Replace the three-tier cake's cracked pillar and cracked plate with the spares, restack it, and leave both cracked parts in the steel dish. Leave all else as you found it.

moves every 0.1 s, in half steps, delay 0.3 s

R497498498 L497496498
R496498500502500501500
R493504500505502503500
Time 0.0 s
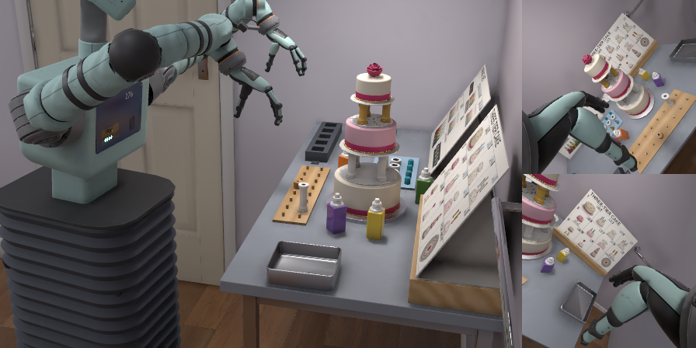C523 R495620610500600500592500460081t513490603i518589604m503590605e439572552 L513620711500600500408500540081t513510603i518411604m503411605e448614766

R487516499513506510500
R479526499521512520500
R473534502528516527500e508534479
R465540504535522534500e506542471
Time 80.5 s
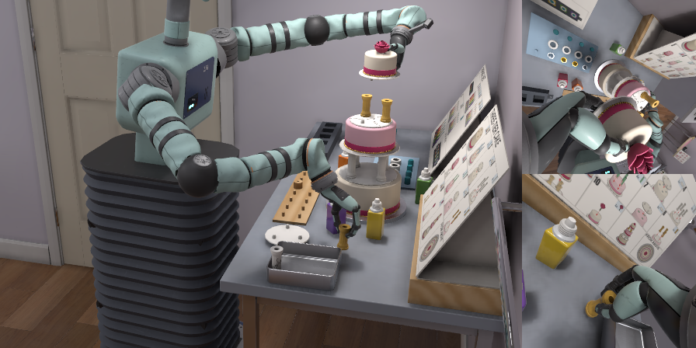C523 R546692609500600500582500443013t513525604i517550605m503552605e462644584 L585615719443495418503400504055t513492605i518424606m503425605e538604776

Rt500498500i500503500m500503500
Rt500495500i500507500m500507500
Rt500491500i500511500m500510500
Rt500493500i500510500
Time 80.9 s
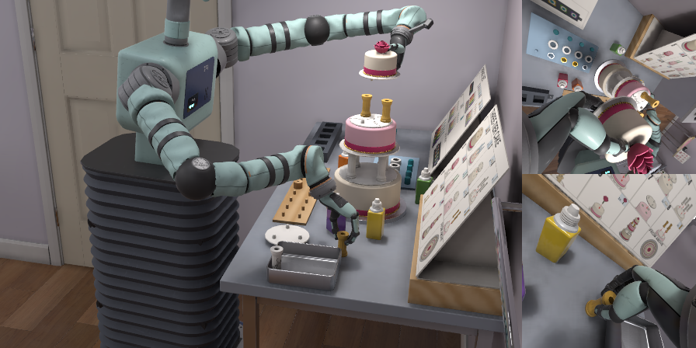C523 R546696609500600500582500443016t513523605i517552605m503553606e461646584 L585615719443495418503400504055t513491605i518424606m503425605e538604776

hold
hold
Rt500499500
hold
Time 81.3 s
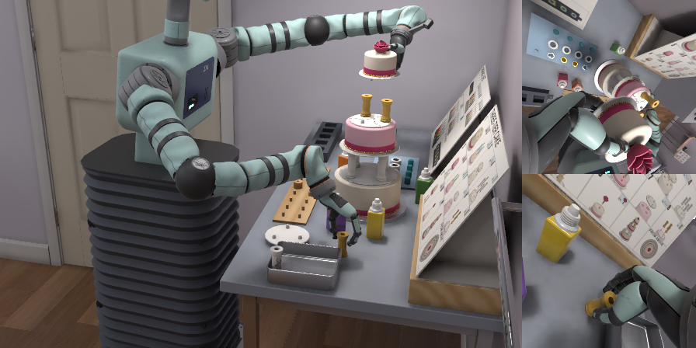C523 R545696609500600500582500443033t513516605i518561605m503562606e461646584 L585615719443495418503400504055t513491605i518424606m504425605e538604776

R499496502
hold
hold
R498498499
hold
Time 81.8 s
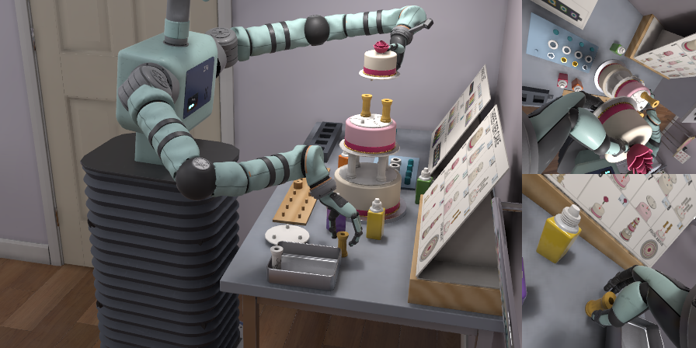C523 R546695609500600500582500443037t513515605i518564605m503564606e461646584 L585615719443495418503400504055t513491605i518424606m504425605e538604776

Rm501500500
R497490501
R497480501m501500499
R497468501500498500500
R500458504500496500500
R504448517500492500500
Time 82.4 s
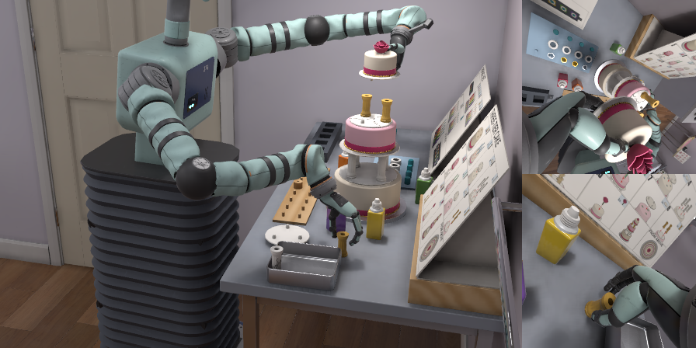C523 R546694609500600500582500443037t513515605i518564605m503564606e461646584 L585615719443495418503400504055t513491605i518424606m504425605e538604776

R510436530500488500500
R515428545500486500500
R516422554500484500500
R518418558500484500500
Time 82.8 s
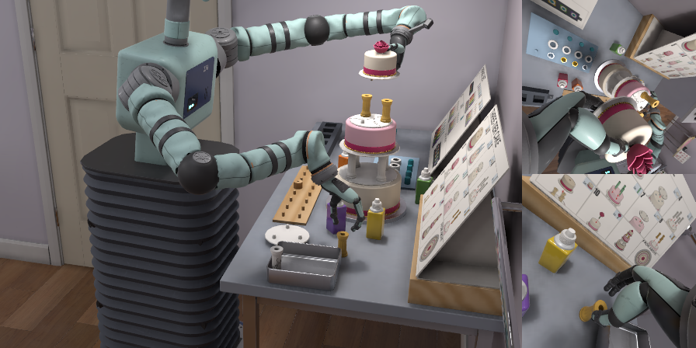C523 R547685612500600500585500447037t513515605i518564605m504564605e463642583 L585615719443495418503400504055t513491605i518424606m504425605e538604776

R517416560500482500500
R517416560500480500500
R515416559500480500500
R514416561502480501500
